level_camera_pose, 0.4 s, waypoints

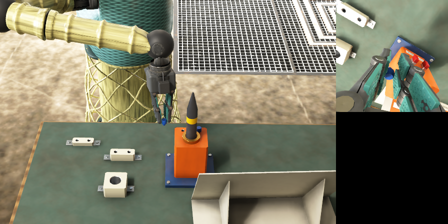R -11 1022 1264, 4 98 -19, 97 0 23, 16. Base. Camera 1201, 0 62 78, 100 0 0
R497755566504598481597500523016 B500500500

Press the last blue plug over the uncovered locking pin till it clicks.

R511756562505598480597500524000
